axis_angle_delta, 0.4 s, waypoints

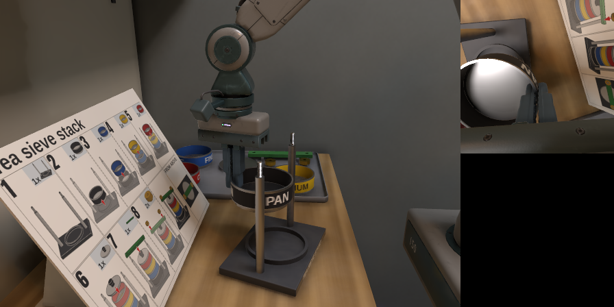R 490 -42 129, 0 0 -100, 95 -31 0, 3. Base. Camera 406 553 397, 14 -93 -34, -99 -14 -3

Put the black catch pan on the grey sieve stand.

position: -2.4 0.7 -3.6; rotation: 0.10 0.35 -0.93 0.6; gripper: 0.0
base: 0.0 0.0 0.1
